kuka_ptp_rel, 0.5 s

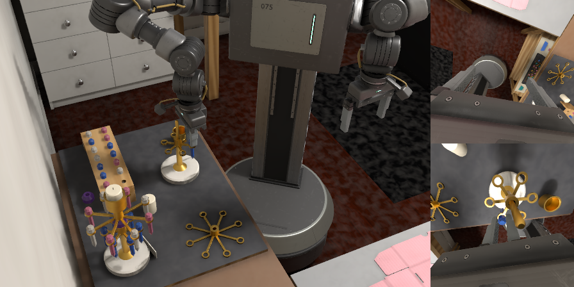R joints 109 31 -117 125 -67 4 49, 435 -216 153, 0 0 -100, -74 -67 0, 17. L joints 140 34 -125 128 -62 29 -139, 420 248 312, 0 0 -100, 67 -74 0, 110. Torso joints 685. Base. Camera 1465 125 1116, -72 -19 -67, -25 97 0

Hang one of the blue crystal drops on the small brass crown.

R: PTP_REL {A1 -0.48, A2 0.12, A3 -0.15, A4 -0.38, A5 0.15, A6 -0.24, A7 -0.47}
R: GRIP(31.9)
L: PTP_REL {A1 -0.08, A2 -0.11, A3 -0.01, A4 -0.16, A5 0.00, A6 0.03, A7 -0.06}
